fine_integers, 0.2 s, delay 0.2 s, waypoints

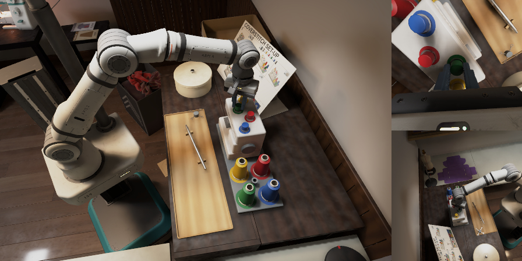R 286 597 1091, 0 0 -100, -86 -51 0, 24. Base. Camera 721 135 1762, -52 31 -80, 57 82 -5
28584,59706,109073,27324,-15473,20,2424,0,0,0

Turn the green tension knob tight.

28525,59717,109201,20278,-23971,12,16,9,1,0
